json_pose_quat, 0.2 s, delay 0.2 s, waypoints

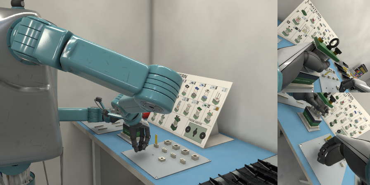R 419 -111 43, 0 0 -100, 93 37 0, 18, tips 15 30 124, 23 63 125, 6 62 125. L 503 44 103, 8 -100 -1, -100 -8 -2, 9, tips 20 -38 122, 24 -69 124, 6 -55 123. Base. Camera -88 -911 455, 52 83 -21, 85 -53 1
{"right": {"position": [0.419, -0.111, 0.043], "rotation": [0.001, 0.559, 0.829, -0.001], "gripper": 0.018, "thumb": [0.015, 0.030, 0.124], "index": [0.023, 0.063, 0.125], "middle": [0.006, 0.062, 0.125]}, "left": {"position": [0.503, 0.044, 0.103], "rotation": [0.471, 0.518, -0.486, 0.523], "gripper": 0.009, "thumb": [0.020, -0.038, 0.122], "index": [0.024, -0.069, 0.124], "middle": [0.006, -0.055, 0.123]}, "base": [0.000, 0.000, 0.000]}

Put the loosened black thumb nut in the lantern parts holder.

{"right": {"position": [0.420, -0.114, 0.015], "rotation": [0.000, 0.566, 0.824, 0.000], "gripper": 0.003, "thumb": [0.018, 0.042, 0.121], "index": [0.022, 0.056, 0.122], "middle": [0.006, 0.058, 0.123]}, "left": {"position": [0.501, 0.045, 0.091], "rotation": [0.480, 0.519, -0.479, 0.520], "gripper": 0.000, "thumb": [0.019, -0.061, 0.112], "index": [0.022, -0.061, 0.123], "middle": [0.005, -0.044, 0.118]}, "base": [0.000, -0.001, -0.001]}
